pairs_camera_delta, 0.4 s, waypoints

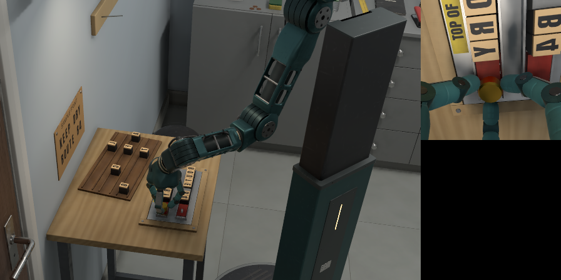R -137 190 1777, -7 81 58, 74 43 -52, 26, tips 0 -22 151, 18 11 152, -18 10 151. Base. Camera 1239, 7 -81 -58

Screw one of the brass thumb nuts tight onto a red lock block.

position x=-1 y=+1 z=+1 rotation rx=+3.1 ry=-34.5 rz=-24.6 grip=-18 thumb thumb_x=+0 thumb_y=+6 thumb_z=-1 index index_x=-10 index_y=-6 index_z=-4 middle middle_x=+9 middle_y=-5 middle_z=-3 | base forward=+0 left=+0 turn_left=+0.0
